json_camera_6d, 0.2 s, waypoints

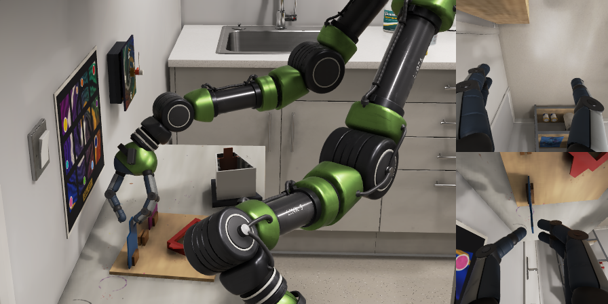R -201 131 1570, -7 98 -19, 99 5 -13, 18, tips 0 -18 145, 12 17 147, -12 17 147. L 62 326 1052, 1 93 37, 99 5 -14, 126, tips 0 75 145, 12 -74 147, -12 -74 147. Base. Camera 823, 0 -93 -37
{"right": {"position": [-0.201, 0.131, 1.570], "rotation": [0.118, 0.197, 0.973, 0.991, 0.045, -0.129], "gripper": 0.018, "thumb": [0.000, -0.018, 0.145], "index": [0.012, 0.017, 0.147], "middle": [-0.012, 0.017, 0.147]}, "left": {"position": [0.062, 0.326, 1.052], "rotation": [0.153, -0.371, 0.916, 0.988, 0.052, -0.145], "gripper": 0.126, "thumb": [0.000, 0.075, 0.145], "index": [0.012, -0.074, 0.147], "middle": [-0.012, -0.074, 0.147]}, "base": [0.000, 0.000, 0.000]}

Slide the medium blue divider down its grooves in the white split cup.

{"right": {"position": [-0.201, 0.142, 1.576], "rotation": [0.118, 0.197, 0.973, 0.990, 0.046, -0.130], "gripper": 0.014, "thumb": [0.000, -0.016, 0.145], "index": [0.012, 0.015, 0.146], "middle": [-0.012, 0.015, 0.146]}, "left": {"position": [0.062, 0.326, 1.052], "rotation": [0.153, -0.372, 0.916, 0.988, 0.052, -0.144], "gripper": 0.126, "thumb": [0.000, 0.075, 0.145], "index": [0.012, -0.074, 0.147], "middle": [-0.012, -0.074, 0.147]}, "base": [0.000, 0.000, 0.000]}
